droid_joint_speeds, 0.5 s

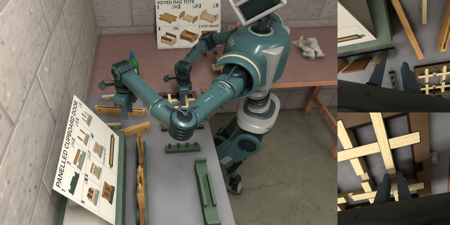R joints 60 5 -87 99 60 -95 60, 326 66 867, 0 0 -100, 53 -85 0, 14. L joints 86 80 -76 102 -89 101 -150, 404 438 1061, 0 1 -100, 14 -99 -1, 32. Torso joints 440. Base. Camera -120 1113 1871, 32 -64 -69, -89 -45 1

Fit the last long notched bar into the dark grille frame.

[0.00, 0.00, 0.00, 0.01, 0.00, -0.01, 0.00, 0.71, 0.00, -0.01, 0.00, 0.00, 0.00, 0.00, 0.01, 0.71, 0.000, 0.000, 0.000, 0.000]
